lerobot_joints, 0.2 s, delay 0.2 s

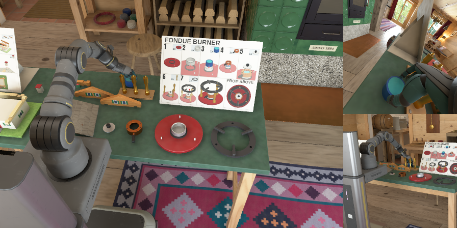R joints -4 67 4 58 133 -66 -40, 613 -46 34, 24 -6 -97, -26 -97 0, 30, tips 13 10 104, 12 69 105, 5 36 55. Torso joints 570. Base. Camera -402 -422 936, 66 12 -74, 14 -99 -3
{"j1.pos": -4.3, "j2.pos": 66.9, "j3.pos": 3.8, "j4.pos": 58.3, "j5.pos": 133.1, "j6.pos": -66.0, "j7.pos": -40.2, "grip.pos": 37, "thumb_x.pos": 12.9, "thumb_y.pos": 10.2, "thumb_z.pos": 104.4, "index_x.pos": 12.4, "index_y.pos": 68.8, "index_z.pos": 105.3, "middle_x.pos": 5.4, "middle_y.pos": 36.2, "middle_z.pos": 55.2, "t1.pos": 570.5, "forward.pos": 0.0, "left.pos": 0.0, "turn_left.pos": 0.0}

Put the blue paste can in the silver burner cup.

{"j1.pos": -3.3, "j2.pos": 60.1, "j3.pos": 4.8, "j4.pos": 60.1, "j5.pos": 134.5, "j6.pos": -71.1, "j7.pos": -42.2, "grip.pos": 19, "thumb_x.pos": 13.6, "thumb_y.pos": 24.5, "thumb_z.pos": 102.5, "index_x.pos": 13.7, "index_y.pos": 54.1, "index_z.pos": 103.4, "middle_x.pos": 5.4, "middle_y.pos": 37.3, "middle_z.pos": 53.4, "t1.pos": 570.6, "forward.pos": 0.0, "left.pos": 0.0, "turn_left.pos": 0.0}
